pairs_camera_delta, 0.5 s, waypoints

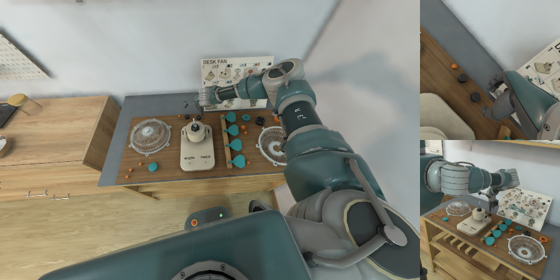R -58 -172 829, 1 49 87, -32 -83 46, 41, tips 15 18 124, 24 75 125, 7 75 125, -10 40 66, -22 39 60. Base. Head -14 60. Camera 724, 0 -49 -87

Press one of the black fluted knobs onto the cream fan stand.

position x=-1 y=+10 z=+26 rotation rx=+0.3 ry=-0.2 rz=+0.3 grip=-1 thumb thumb_x=+0 thumb_y=+0 thumb_z=+0 index index_x=+0 index_y=+1 index_z=-1 middle middle_x=+0 middle_y=+1 middle_z=+0 ring ring_x=+0 ring_y=+0 ring_z=-1 little little_x=+0 little_y=+0 little_z=-1 | base forward=+0 left=+0 turn_left=+0.0
